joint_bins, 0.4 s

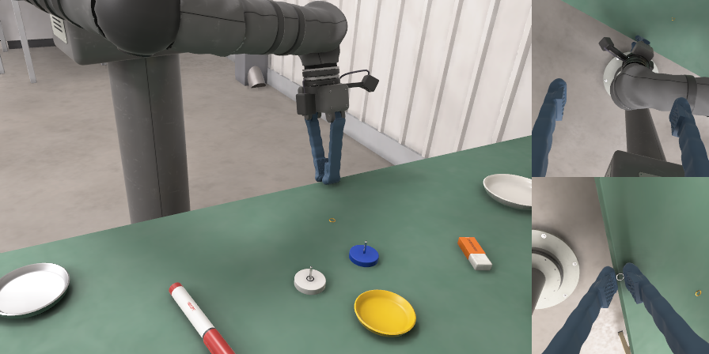R joints 82 -12 -102 92 -147 106 -7, 403 174 10, 28 -5 -96, 95 -16 28, 9. L joints 126 52 -86 118 -106 136 -151, 362 224 378, 0 0 -100, 14 -99 0, 124. Camera 913 -328 390, -71 51 -48, 57 82 2

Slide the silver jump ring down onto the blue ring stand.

146 105 95 136 110 132 168 19 128 128 128 128 128 128 128 255
